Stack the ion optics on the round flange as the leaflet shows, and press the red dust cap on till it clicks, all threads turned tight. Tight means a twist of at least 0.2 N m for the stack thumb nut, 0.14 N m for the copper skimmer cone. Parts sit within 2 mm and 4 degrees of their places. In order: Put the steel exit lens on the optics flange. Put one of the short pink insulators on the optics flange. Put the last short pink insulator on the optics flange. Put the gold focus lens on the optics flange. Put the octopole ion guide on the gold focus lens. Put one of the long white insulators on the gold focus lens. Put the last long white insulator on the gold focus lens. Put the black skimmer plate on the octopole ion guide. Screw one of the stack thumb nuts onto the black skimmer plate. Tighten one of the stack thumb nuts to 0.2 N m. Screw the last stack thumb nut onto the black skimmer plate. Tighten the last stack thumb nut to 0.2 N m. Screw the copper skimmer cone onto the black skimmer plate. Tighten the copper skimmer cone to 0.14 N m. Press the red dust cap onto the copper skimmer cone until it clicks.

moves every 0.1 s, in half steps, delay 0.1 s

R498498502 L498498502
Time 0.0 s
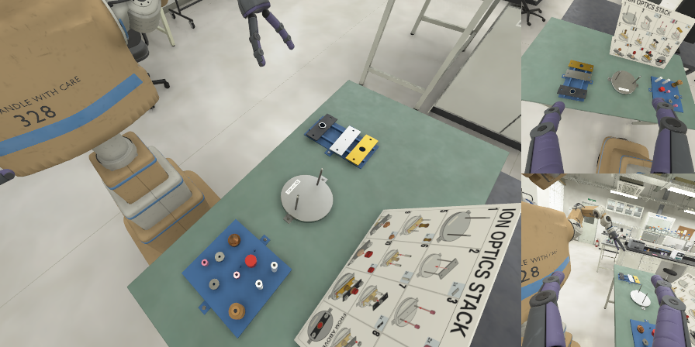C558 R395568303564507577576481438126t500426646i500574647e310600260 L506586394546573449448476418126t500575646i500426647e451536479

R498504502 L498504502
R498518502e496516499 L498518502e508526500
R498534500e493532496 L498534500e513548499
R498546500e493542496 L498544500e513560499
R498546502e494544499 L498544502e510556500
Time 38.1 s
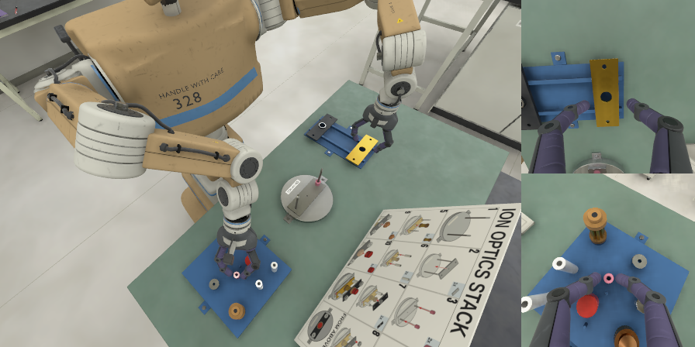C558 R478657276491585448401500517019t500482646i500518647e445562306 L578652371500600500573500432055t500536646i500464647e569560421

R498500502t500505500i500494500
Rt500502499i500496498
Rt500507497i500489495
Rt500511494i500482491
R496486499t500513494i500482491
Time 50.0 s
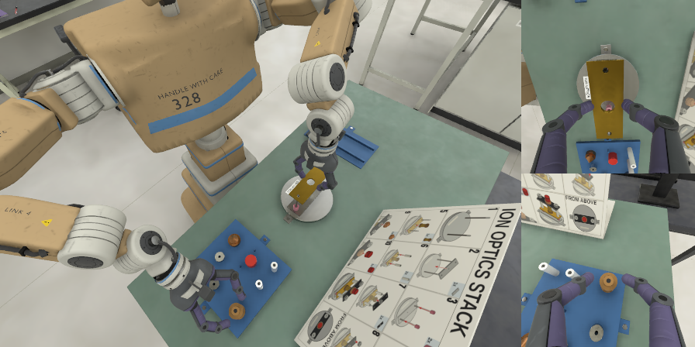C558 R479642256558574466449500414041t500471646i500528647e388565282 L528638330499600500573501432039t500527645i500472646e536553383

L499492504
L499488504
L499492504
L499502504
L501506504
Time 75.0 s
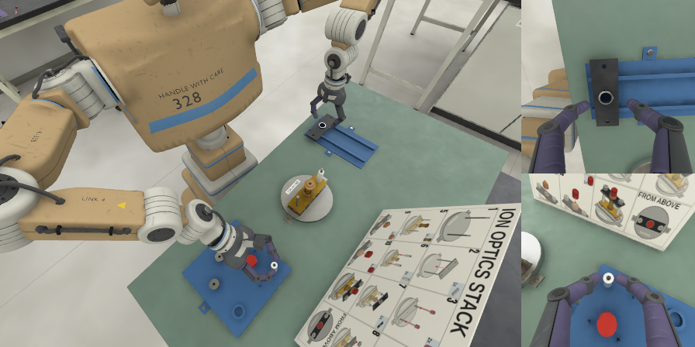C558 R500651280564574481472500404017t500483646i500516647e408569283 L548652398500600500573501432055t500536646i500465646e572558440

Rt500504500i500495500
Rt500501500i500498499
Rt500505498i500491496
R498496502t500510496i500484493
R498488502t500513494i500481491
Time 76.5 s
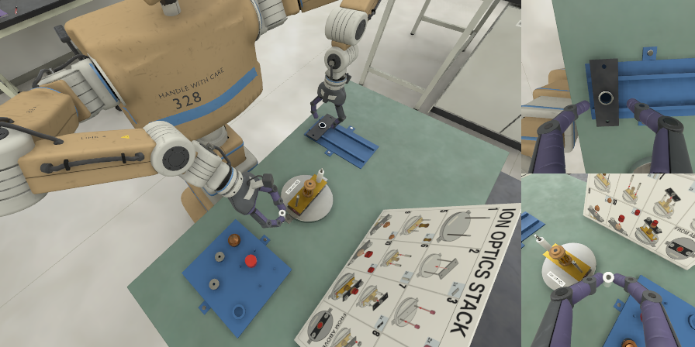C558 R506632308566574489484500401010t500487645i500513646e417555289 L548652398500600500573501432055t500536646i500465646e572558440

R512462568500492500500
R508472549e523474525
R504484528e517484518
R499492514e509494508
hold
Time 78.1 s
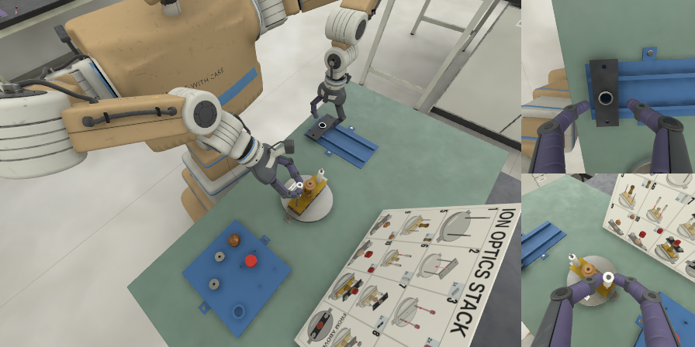C558 R517627320567574492489499401010t500487645i500513646e429549298 L548652398500600500573501432055t500536646i500465646e572558440

R498530500
R498544502
R498552502
R496556501t500509496i500485494
R496544501t500503499i500495498
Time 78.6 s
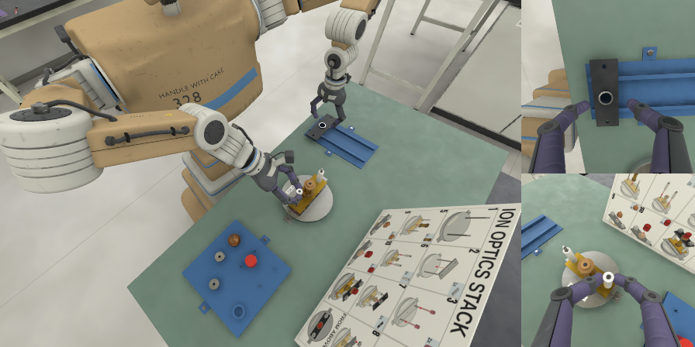C558 R517636320567574491488499401010t500487645i500513646e432556297 L548652398500600500573501432055t500536646i500465646e572558440

R496526501t500499500i500501500
R498512502t500497500i500503500
Rt500496500i500503500
hold
Rt500499500
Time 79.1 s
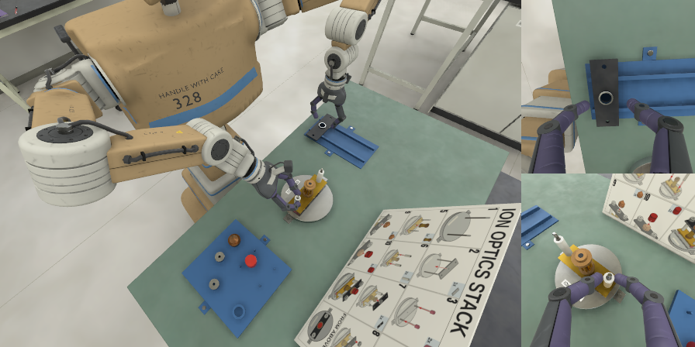C558 R517644320567574492488499401016t500484646i500516647e434562296 L548652398500600500573501432055t500536646i500465646e572558440

Rt500499500i500501500
hold
R496496499
hold
R496498499
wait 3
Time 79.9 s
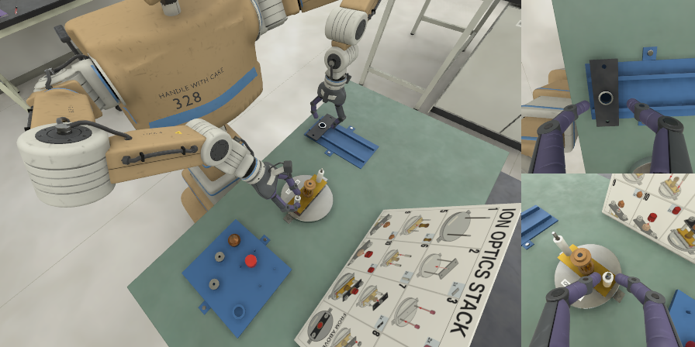C558 R517644320567574492488499401020t500481646i500518647e434562296 L548652398500600500573501432055t500536646i500465646e572558440

R487492501t500497501i500503500e496488501
R473486500500500502500t500494501i500506500e488480499
R451484491503502507500t500493500i500507500
R433488479506506511500
R417494470509508516500
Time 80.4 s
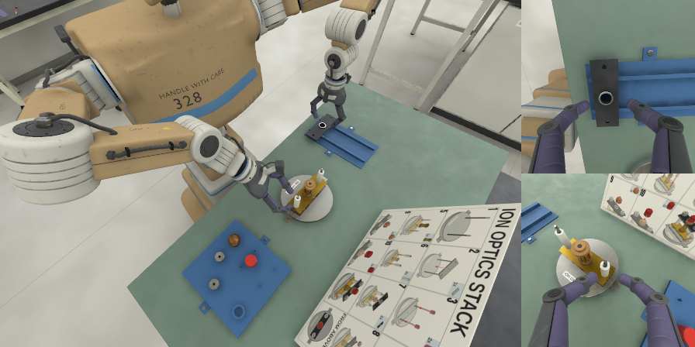C558 R510642319564576492487500401032t500475646i500524647e430558295 L548652398499600500573501432055t500536646i500465646e572558440

R408500462510510521500
R405502459509510523500
R403502458509512523500
R405502459509512523500e430482485
R405502459509510523500e432484491
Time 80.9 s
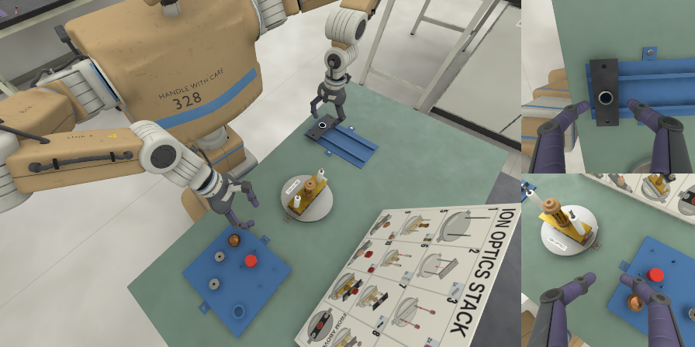C558 R486642309549587493478505403035t500474646i500525647e413553289 L548652398499600500573501432055t500536646i500465646e572559440

R405500459509510523500
R403502458509512524500
R405502459507512524500
R405502459507512524500e438514493
R403502458507514524500
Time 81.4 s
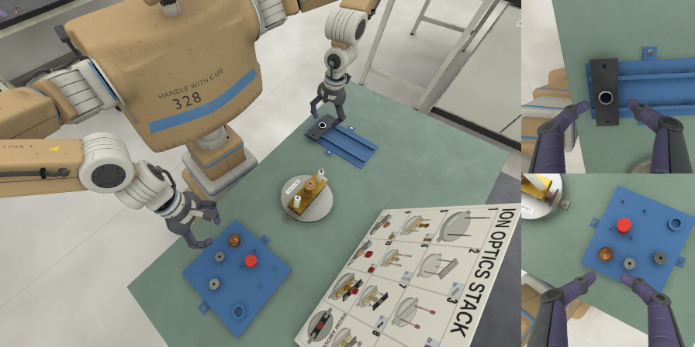C558 R460643298531595496467507406035t500474646i500525647e394551287 L548652398500600500573501432055t500536646i500465646e572559440

R405504459505514524500
R407502459505512524500e453518500
R407502459505512524500
R403502458505512524500
R405502459503512523500
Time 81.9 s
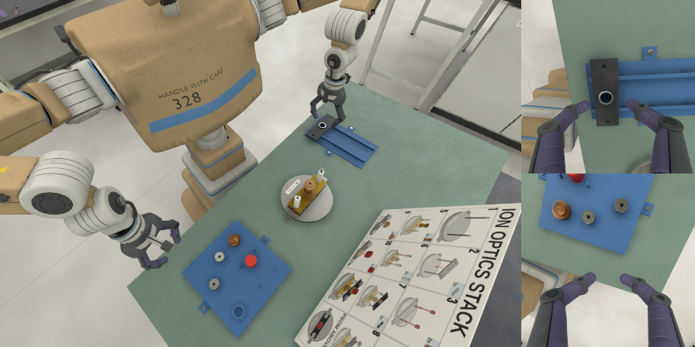C558 R435645286511599499455504411035t500474646i500525647e378556286 L548652398500600500573501432055t500536646i500465646e572559440

R414502463501510516500
R421502469499506512500
R442500477
R464500486501502504500
R483498494
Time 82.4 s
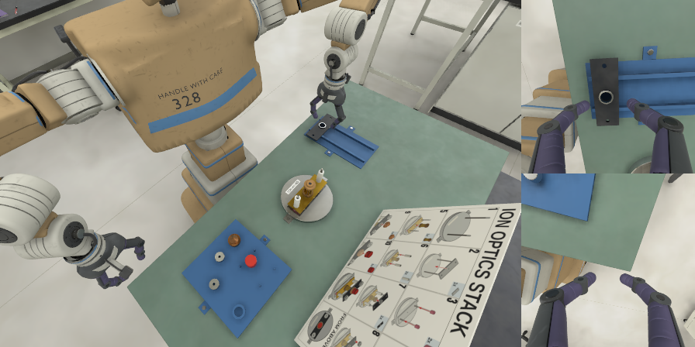C558 R415646278501600500450501414035t500474646i500525647e366560289 L548652398500600500573501432055t500536646i500465646e572558440

hold
hold
hold
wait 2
R502498502
hold
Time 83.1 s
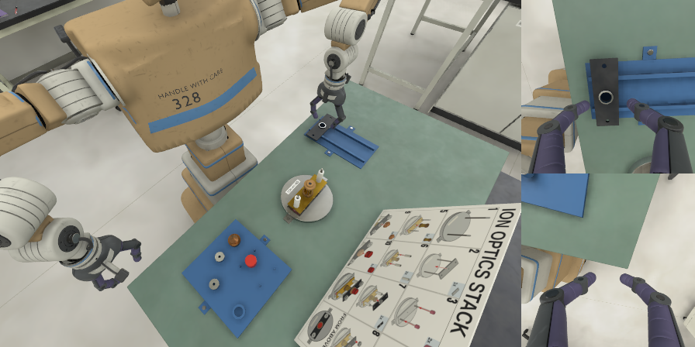C558 R414646277500600500449500414035t500474646i500525647e365560289 L548652398500600500573501432055t500536646i500465646e572558440

hold
hold
L497508503
L497520505
L499526506
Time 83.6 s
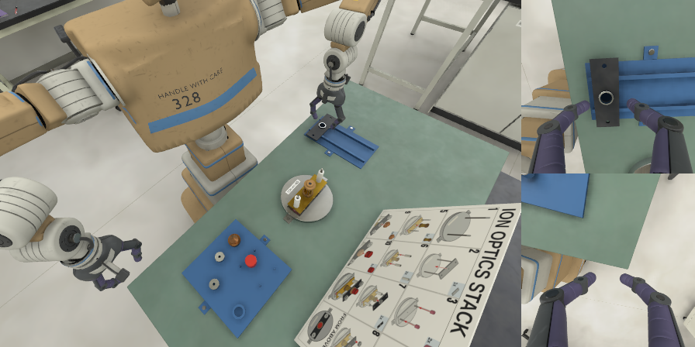C558 R414646277500600500449500414035t500474646i500525647e365560289 L548653398500600500573500432055t500536646i500465646e572559440

L499526504t500494500i500506500
L497524503t500488500i500512500
L497518503t500494500i500504500
L500510502t500492498i500512498
Lt500482493i500528490
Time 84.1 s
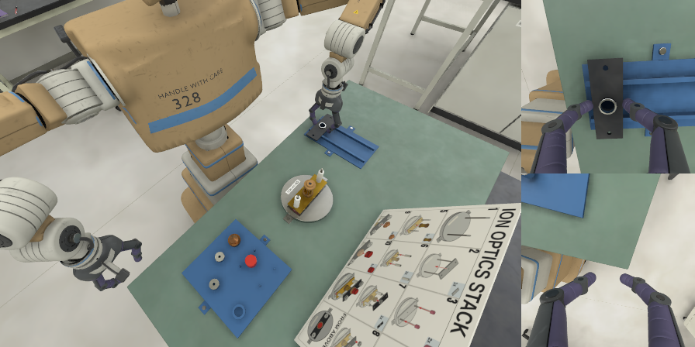C558 R414646277500600500449500414035t500474646i500525647e365560289 L548659399500600500573501432043t500529647i500470647e573563438

Lt500471488i500543480
Lt500471488i500544479
L500496502t500470487i500545478
L500488502
L497476497i500544478
L488464479
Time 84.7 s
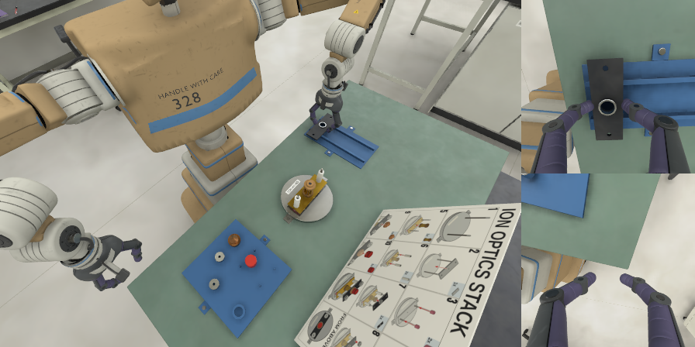C558 R415646277500600500449500414035t500474646i500525647e365560289 L548659399500600500573501432039t500527645i500472646e573563438

L477458454e484462451
L465458435500498500500e476458429
L457458423
L452458420
L451460422
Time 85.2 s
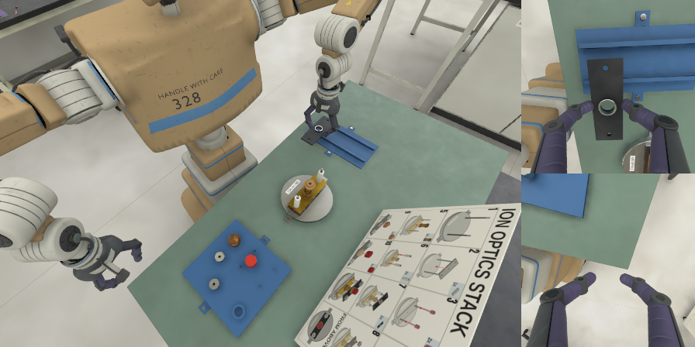C558 R415646277500600500449500414035t500474646i500525647e365560289 L540648383500600501574500433039t500527645i500472646e568554425

L456464419498498500500
L461468418
L464470412e448482429
L466472413
L468474413
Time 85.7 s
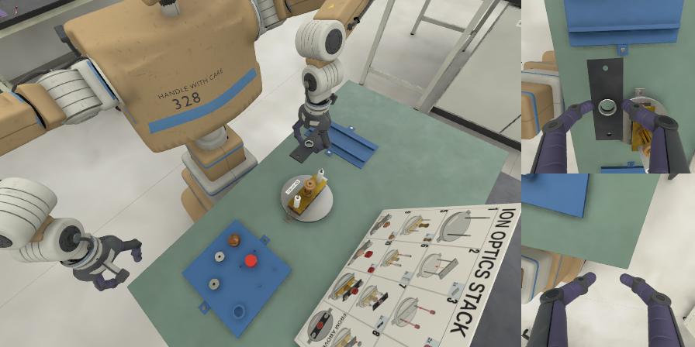C558 R414646277500600500449500414035t500474646i500525647e365560289 L529640360500600501575500433039t500527645i500472646e556548404

L470476414
R501496504 L474476421
L476480431
L482484449
L490490469
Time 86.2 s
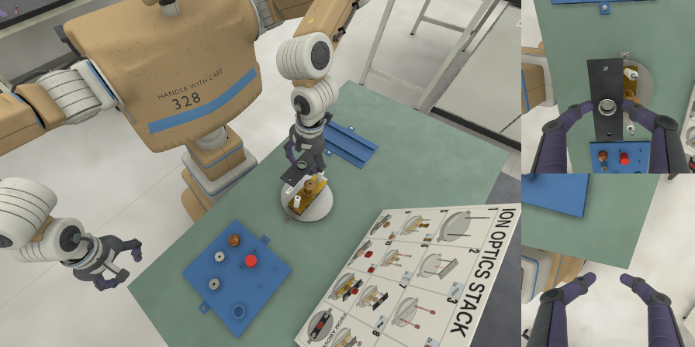C558 R414646277500600500449500414035t500474646i500525647e365560289 L521634338500600501575501433039t500527645i500472646e540547389

L496494489
hold
hold
hold
hold
hold
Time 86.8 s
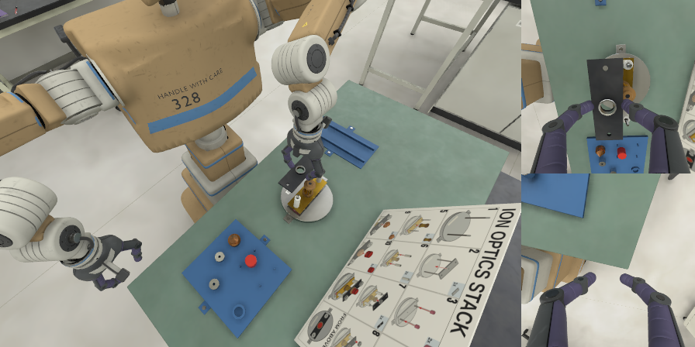C558 R414646277500600500449500414035t500474646i500525647e365560289 L520634335500600500575500433039t500527645i500472646e536548386

L503498505
hold
hold
hold
L507500495
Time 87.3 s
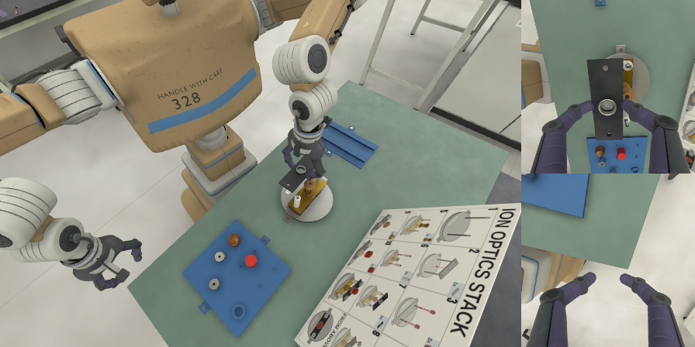C558 R414646277500600500449500414035t500474646i500525647e365560289 L521634336500600500575500433039t500527645i500472646e537548387

L517500487
L527502477502502502500
L532504474
L522510482500502500500
L510512494
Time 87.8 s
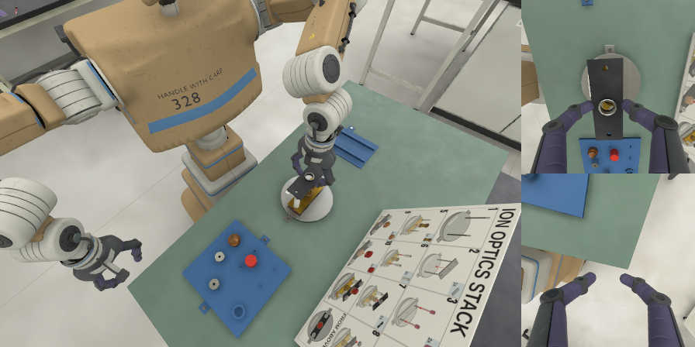C558 R414646277500600500449500414035t500474646i500525647e365560289 L527635330499600501574502433039t500527645i500472646e534550384

L502512500
L501510504
hold
L499500504
hold
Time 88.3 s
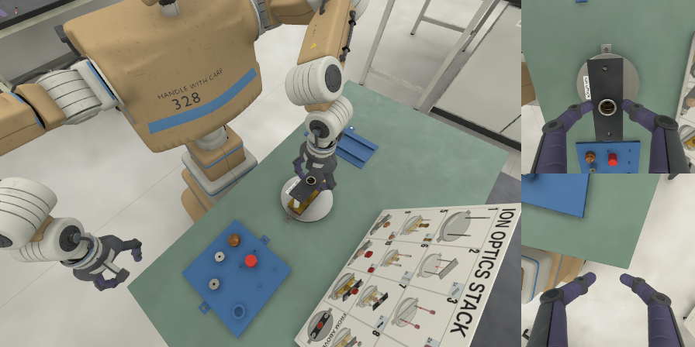C558 R414646277500600500449500414035t500474646i500525647e365560289 L527638329499600501574501432039t500527645i500472646e534552383

hold
L501502504
L501508504t500477492i500535485
L499512504t500492498i500513497
L499510504t500501500i500499500
Lt500503500i500497500
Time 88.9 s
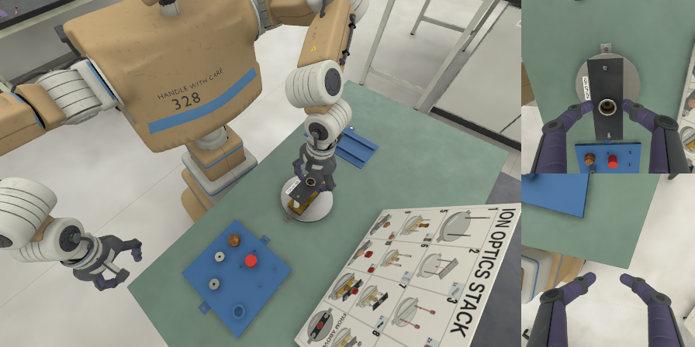C558 R414646277500600500449500414035t500474646i500525647e365560289 L527640329499600501574501432040t500528645i500471646e534553382

Lt500504500i500496500
hold
hold
L500488502t500505500i500496500
L503478507500500502500t500506500i500495500
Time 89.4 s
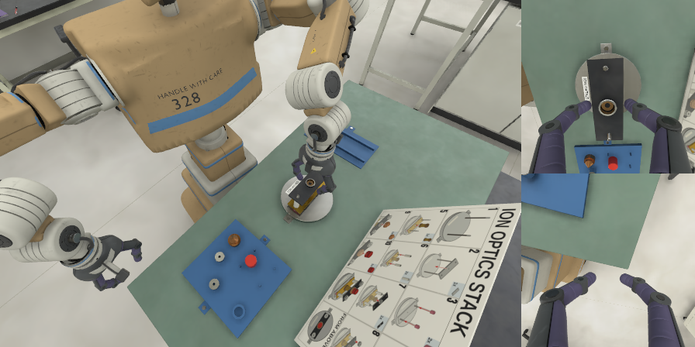C558 R414646277500600500449500414035t500474646i500525647e365560289 L527641329499600501574501432049t500532645i500467646e535554382

L511468523494500507500
L524462540487500512500
L536464559482500517500e593476590
L542470571477500520500t500501501
L545470575475500523500
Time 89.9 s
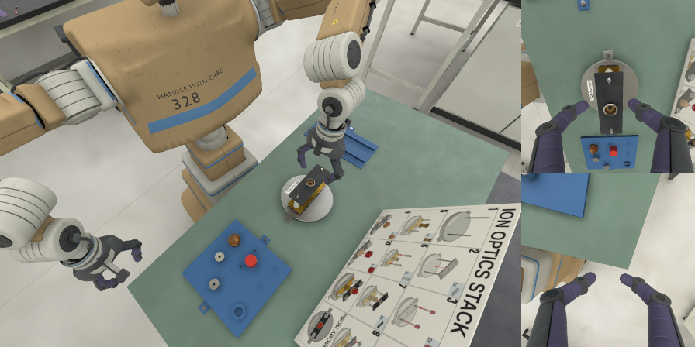C558 R415646277500600501449500414035t500474646i500525647e365560289 L532634336492599493574501432059t500538645i500462646e548549394

L545470575476500524500
L545472573477500522500
L544474573477500522500
L540476568481500520500
L534478561484500515500
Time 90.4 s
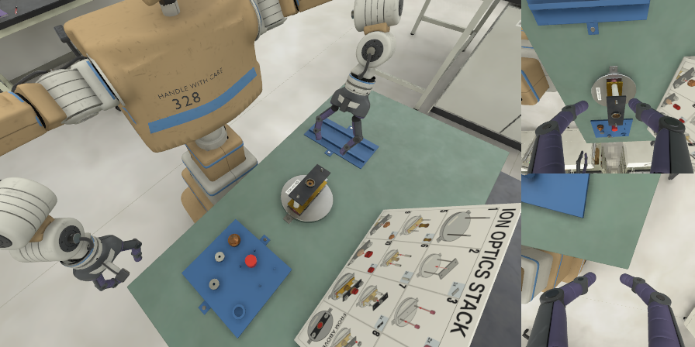C558 R414646277500600501449501414035t500474646i500525647e365560289 L543626355473592470574499433060t500539646i500462646e569553431

L525484544492500510500
L514488528497500505500
L507492514
L501496504
hold
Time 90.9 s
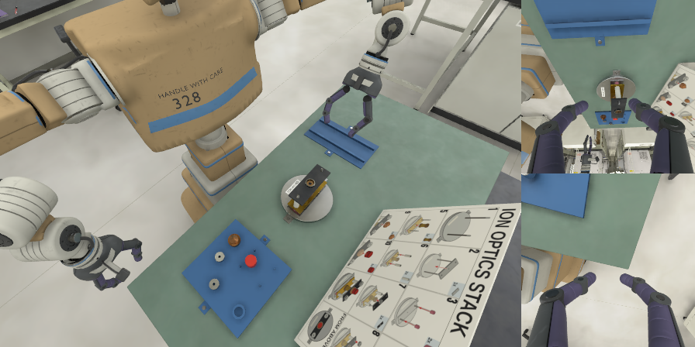C558 R415646277500600500449500414035t500474646i500525647e365560289 L549623365466586463574500433060t500539646i500462646e571558447

hold
hold
hold
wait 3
B501503505
B501509518
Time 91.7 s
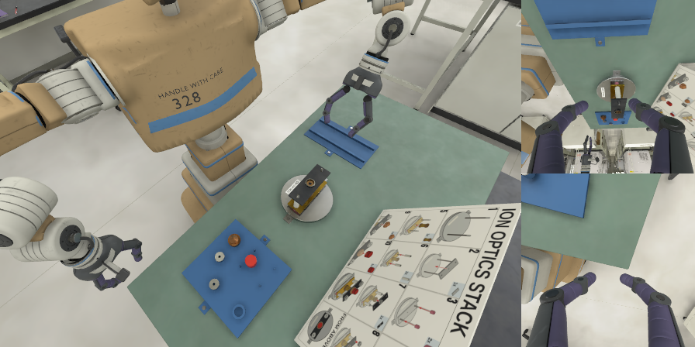C558 R415646277500600500449500414035t500474646i500525647e365560289 L549623365466587463574500433060t500539646i500462646e571558447

L502498502 B502518535
B503526550
B504530559
B504532561
B503529557
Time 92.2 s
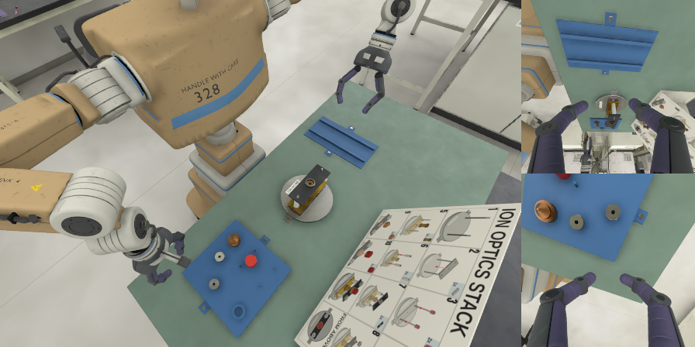C558 R446646281500600500464500407035t500474646i500525647e391560285 L564623389472586458584500446060t500539646i500462646e573558470

B502522544
B502514528
hold
hold
hold
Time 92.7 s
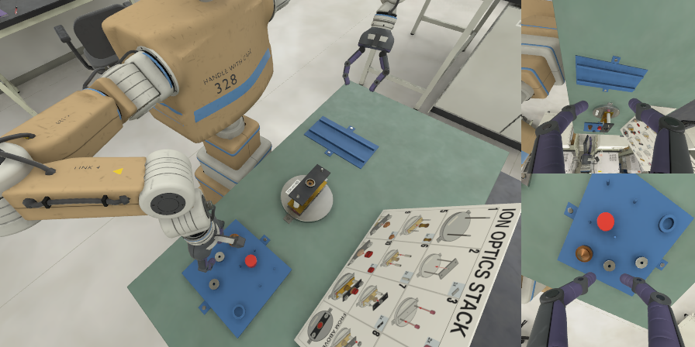C558 R466646287500600500474500403035t500474646i500525647e415560285 L572623407477586455589500455060t500539646i500462646e571558492

hold
hold
R500506502
R498516502
R498532502500498500500
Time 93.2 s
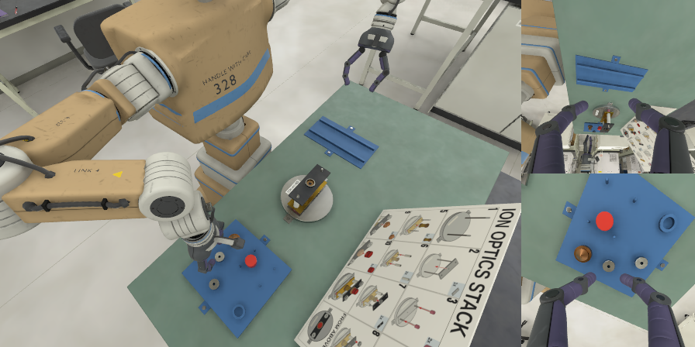C558 R466647287500600500474500403035t500474646i500525647e415560285 L572623407477586455589500455060t500539646i500462646e571558492

R500542500
R500542502
R500536502t500506500i500494500
R498526502t500511500
R498516502498498498500t500505500i500494500
